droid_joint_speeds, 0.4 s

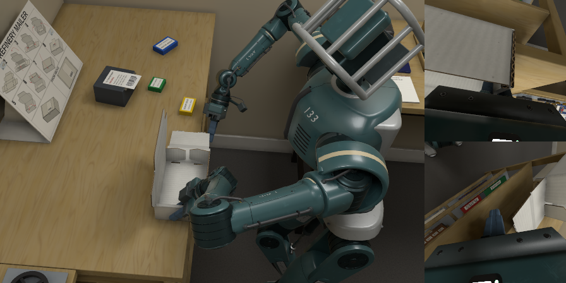R joints 61 76 -100 110 -71 30 -156, 370 -253 833, 19 60 -78, 17 76 62, 0. L joints 94 28 -128 122 -149 69 -62, 445 108 887, 62 -1 -79, 0 100 -1, 9. Torso joints 434. Base. Camera 319 939 2050, 2 -70 -72, -100 -7 3

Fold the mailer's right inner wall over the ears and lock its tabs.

[0.08, -0.01, 0.03, 0.10, -0.17, 0.03, 0.27, 1.00, 0.00, 0.00, 0.00, 0.00, 0.00, 0.00, 0.00, 0.95, 0.000, 0.000, 0.000, 0.000]
